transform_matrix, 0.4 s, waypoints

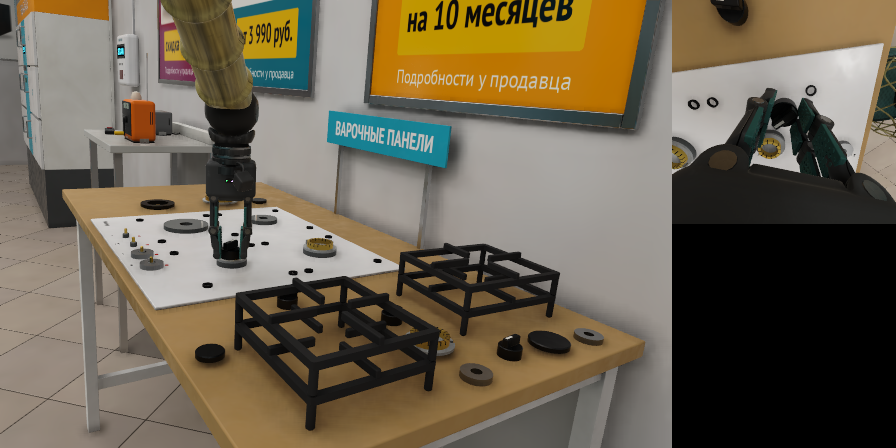R 685 -275 73, 1 0 -100, -89 45 -1, 30. Base. Camera 298 -1084 344, 59 77 -24, 81 -59 7
matrix: -0.454 -0.891 0.009 0.685 -0.891 0.454 -0.005 -0.275 0.000 -0.010 -1.000 0.073; gripper: 0.030
base: 0.000 0.000 0.000

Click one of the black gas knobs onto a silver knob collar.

matrix: -0.796 -0.605 0.003 0.621 -0.605 0.796 0.002 -0.190 -0.003 -0.001 -1.000 0.069; gripper: 0.000
